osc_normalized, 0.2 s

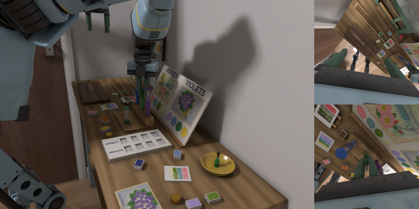R 385 -347 121, 0 0 -100, 41 -91 0, 13. L 499 14 321, 0 0 -100, 0 -100 0, 110. Base. Camera -281 -859 443, 76 50 -41, 57 -82 4

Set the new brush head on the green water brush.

[0.000, 0.000, 0.000, 0.000, 0.000, -0.553, 1.00, 0.000, 0.000, 0.000, 0.000, 0.000, 0.000, -1.00, 0.000, 0.000, 0.000]
